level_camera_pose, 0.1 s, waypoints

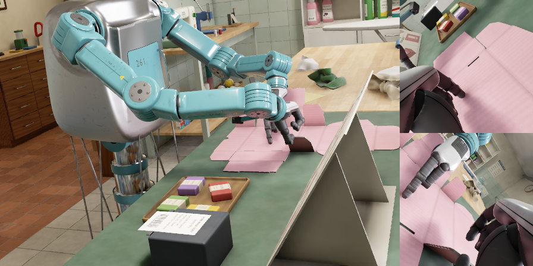R 204 444 1328, 33 92 21, 51 -36 79, 14, tips 17 27 103, 18 68 108, 6 43 74. L 160 486 1497, 0 100 0, 29 0 96, 63, tips 16 7 124, 15 -100 125, 6 -44 74. Base. Camera 501, -4 29 96, 99 13 0
R551611582533592521551464579014t500500500i500500500m500500500 L540622624500600500529500596063t500500500i500500500m500500500 B500500500

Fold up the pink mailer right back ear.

R555608590532593520551465579010t502504500m500500499 L540625625500600499528501596049t497491501
